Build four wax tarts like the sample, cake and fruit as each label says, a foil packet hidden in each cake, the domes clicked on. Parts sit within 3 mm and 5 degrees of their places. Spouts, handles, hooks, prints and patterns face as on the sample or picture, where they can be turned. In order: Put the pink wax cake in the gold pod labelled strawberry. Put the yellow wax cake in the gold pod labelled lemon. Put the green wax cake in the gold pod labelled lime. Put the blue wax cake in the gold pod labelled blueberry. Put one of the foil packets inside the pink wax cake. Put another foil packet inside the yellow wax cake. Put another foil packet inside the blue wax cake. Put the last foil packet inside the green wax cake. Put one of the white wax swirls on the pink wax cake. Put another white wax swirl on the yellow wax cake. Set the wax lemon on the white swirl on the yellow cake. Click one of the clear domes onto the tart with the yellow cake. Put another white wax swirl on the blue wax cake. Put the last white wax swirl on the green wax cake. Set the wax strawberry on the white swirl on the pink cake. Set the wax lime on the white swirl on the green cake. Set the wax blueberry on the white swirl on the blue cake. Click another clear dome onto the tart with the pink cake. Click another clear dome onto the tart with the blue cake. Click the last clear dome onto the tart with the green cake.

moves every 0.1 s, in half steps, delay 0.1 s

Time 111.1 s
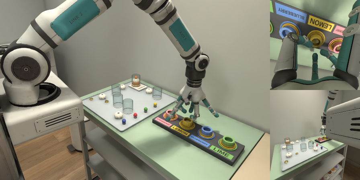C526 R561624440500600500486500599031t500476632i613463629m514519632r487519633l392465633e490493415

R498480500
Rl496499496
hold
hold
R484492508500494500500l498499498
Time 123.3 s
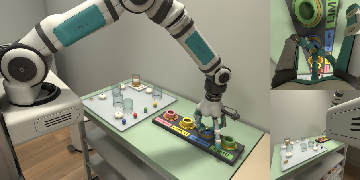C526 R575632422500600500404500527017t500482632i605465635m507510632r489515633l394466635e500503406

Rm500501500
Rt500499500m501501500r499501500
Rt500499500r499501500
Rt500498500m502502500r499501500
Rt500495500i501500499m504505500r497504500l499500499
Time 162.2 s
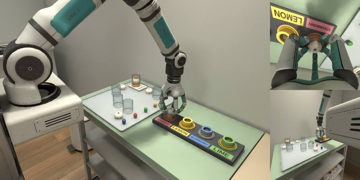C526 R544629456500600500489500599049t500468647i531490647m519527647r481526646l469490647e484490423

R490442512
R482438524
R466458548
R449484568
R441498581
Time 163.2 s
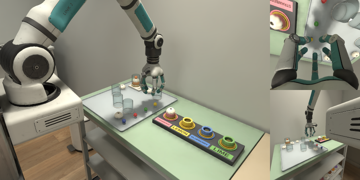C526 R520618490500600500488500599049t500468647i531490647m519527647r481526646l469490647e468485437

R437504583
R439504585
R439504583502498500500
R439504583
R439504583
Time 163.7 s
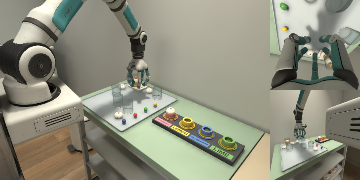C526 R503619514500600500487500599049t500468647i531490647m519527647r481526646l469490647e461491449

R439506583
R439510583
R441514583500498500500
R445520575
R453526562
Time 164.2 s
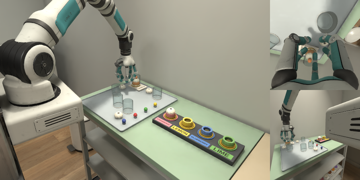C526 R487623538500600499486501599049t500468647i531490647m519527647r481526646l469490647e454502461

R472528538
R488526516
R496516504
hold
hold
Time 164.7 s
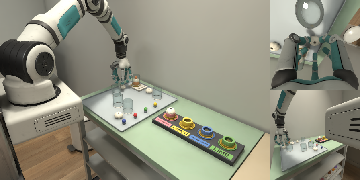C526 R483629543500600500486500599049t500468647i531490647m519527647r481526646l469490647e453508465

hold
hold
hold
R502496496
hold
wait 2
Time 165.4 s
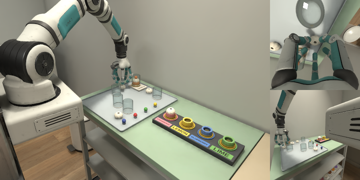C526 R483629543500600500486500599049t500468647i531490647m519527647r481526646l469490647e453508465

R498516498
R498534498
R500540496
R500534496
R500518496
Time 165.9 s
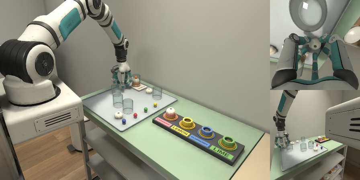C526 R483637543500600500486500599049t500468647i531490647m519527647r481526646l469490647e454513467

hold
R500496490
R500496482
R502496476
R502498478
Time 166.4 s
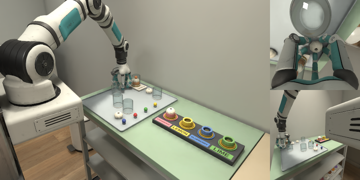C526 R483638540500600500486500599049t500468647i531490647m520527647r481526646l469490647e454511466

hold
R500498494
R500500498
R498502500
R498506502m499499499
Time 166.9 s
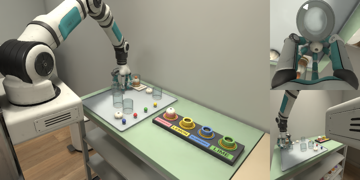C526 R484638539500600500486500599049t500468647i531490647m520527647r481526646l469490647e454510466

R498506504
hold
hold
hold
Rt500504500i496501499m499498500r502498500l505501499
Rt500505500i494502499m498497500r503496500l506502499
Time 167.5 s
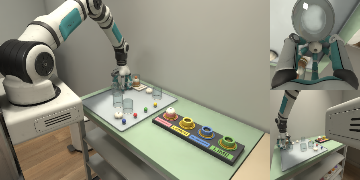C526 R483639540500600500486500599047t500469647i530490647m519526646r481526646l469490647e454512467

Rt500505500
Rt500505500i495501500m498497500r503496500l505502500
Rt500505500i501500500m500501500r500501500l500500501
Rt500502499i497501499m499498499r502497499l503501499
Rt500505497i492503496m496494497r505493496l507502496
R500500498m495493497r506492496l508502496
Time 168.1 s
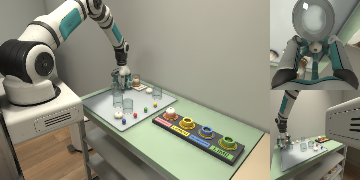C526 R483639540500600500486500599041t500474647i527492647m518524646r483524647l474492647e454512467

R500488498
R500468496r505493497
R504446490
R512426482
R524420466
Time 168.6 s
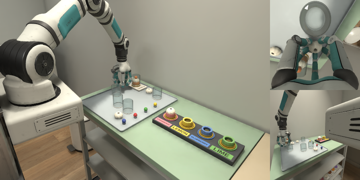C526 R485629538500600500486500599039t500474646i526492646m517523646r483523646l475492646e454504463

R539426446
R551444430500498500500
R559464423
R561480419500498500500
R561492415
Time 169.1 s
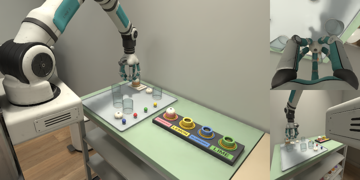C526 R499616520500600501485499599039t500474646i526492646m517523646r483523646l475492646e458491450

R563496415500498500500
R563498415
R563500415498498500500
R563502415
R563502415500498500500
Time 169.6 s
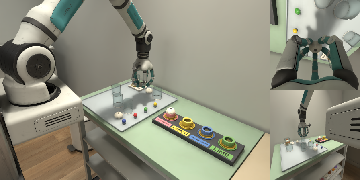C526 R514617500500600500483500599039t500474646i526492646m517523646r483523646l475492646e465486442

R563500415
R561500415500498498500r505494497l506503497
R561500417
R563502417498498500500
R563502415
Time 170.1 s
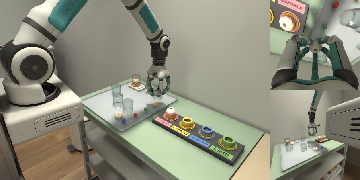C526 R533617475500600501481499598039t500474646i526492646m517523646r484523646l475492646e474485429

R563504415500498500500
R563504415
R563506415500498498500
R561508417
R557510421498498500500
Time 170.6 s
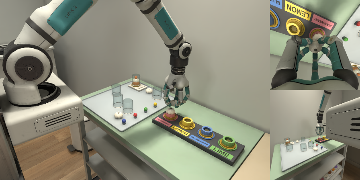C526 R551620452500600501480499598039t500474646i526492646m517523646r484523646l475492646e483487419

R553512427
R541516444
R524520466500500498500
R510516484
R502506496
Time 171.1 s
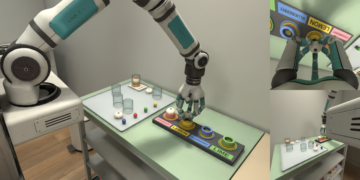C526 R560624439500600500479499598039t500474646i526492646m517523646r484523646l475492646e490492414

hold
R498498500
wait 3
R496500500
hold
hold
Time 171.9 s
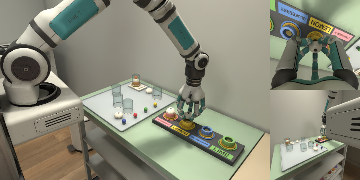C526 R560625439500600500479500598039t500474646i526492646m517523646r484523646l475492646e490492414

hold
R500504498500496500500
R500510496500494500500
R500512496500496500500
R500512498500496500500
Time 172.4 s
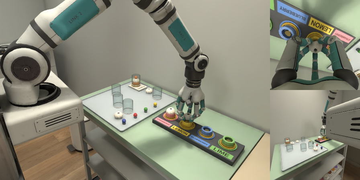C526 R560627439500600500476500597039t500474646i526492646m517523646r484523646l475492646e491493414

R500512498
R498512498500498500500
hold
hold
hold
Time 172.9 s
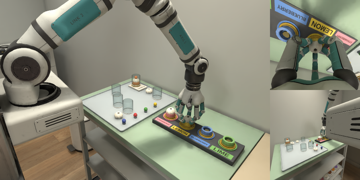C526 R560629439500600500474500597039t500474646i526492646m517523646r484523646l475492646e492495415

Rt500503499i495503498m496496498r503495498l504501498
Rt500501499i498501499m499499499r501498499l502500499
Rt500499500i501500500m501500500r500501500l499500500
Rm501501500r500501500
Rt500499500r500501500l499500500
Rt500499500i501499500m501501500r499501500l499500500
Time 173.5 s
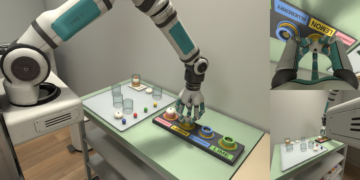C526 R560629439500600500474500597043t500472646i527492646m518525646r482525647l473492646e492495415

Rt500497500i503499500m502502500r498503500l497499500
hold
Rt500497500m501502500r499501500
Rt500497500m500501500
Ri501499500m499500500l499499500
hold
R500496500
R498482500
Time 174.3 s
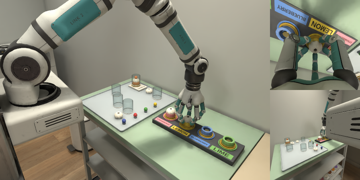C526 R560629439500600500475500597049t500468646i530490646m519526646r481526647l470490646e492495415

R496464502
R488452514
R480452530500504500500
R463470554500506500500
R451490572500508500500
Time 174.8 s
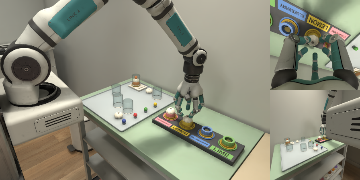C526 R557620444500600500476500597049t500468646i531490646m519526646r481526647l470490646e486489417

R445500581500508500500
R445504581502508500500
R445504581502508500500
R445504581500508500500
R445508581500508500500
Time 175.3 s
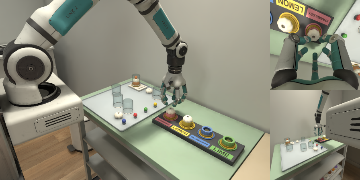C526 R544620464500600500483500599049t500468646i531490646m519526646r481526647l470490646e480488425

R447514579502508500500
R451520570502508500500
R459524558502506500500
R476526536502504500500
R488526514
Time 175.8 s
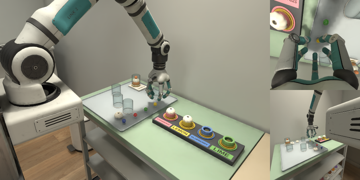C526 R530626486501600500490500600049t500468646i531490646m519526646r481526647l470490646e476492438

R498514502
R500504498
hold
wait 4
R500496496
hold
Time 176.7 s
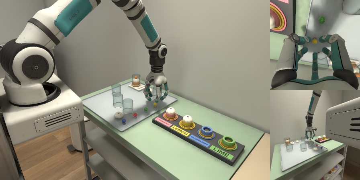C526 R529629487500600501491499600049t500468646i531490646m519526646r481526647l470490646e476493438

R500498496
hold
hold
R500502498t500503500i497501500m499498500r502497500l502501500
R500506498t500506500i496502500m497495500r503496500l504501500
R500508498t500504500m495493500
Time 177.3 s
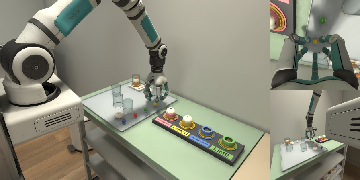C526 R529629487500600501491500600047t500469646i530490646m518526646r482525647l470490646e476493438

R500508498t500504500i496502500m498497500r503496500l504501500
R500508498t500504500i496501500m498497500r503496500l504502500
R498508496t500504500i495501500m498498500r503496500l504502500
R498508496t500501500i498500500m500499500r501499500l502501500
R500508498t500506497i491503496m494492496r506492496l509503496
